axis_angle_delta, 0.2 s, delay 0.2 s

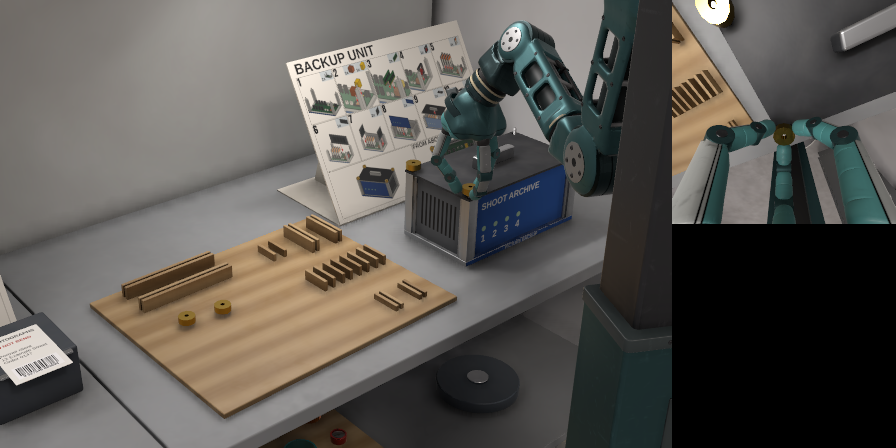R 423 81 144, 0 -1 -100, -45 -90 1, 24, tips 0 -21 151, 18 10 151, -17 10 151. Base. Camera -926 557 816, 87 -17 -46, -19 -98 -1

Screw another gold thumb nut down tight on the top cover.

position: 0.1 0.0 0.0; rotation: 0.05 -0.01 1.00 7.1; gripper: 0.5; thumb: 0.0 1.4 -0.7; index: -1.9 -1.1 -1.1; middle: 1.9 -1.0 -1.0
base: 0.0 0.0 0.0
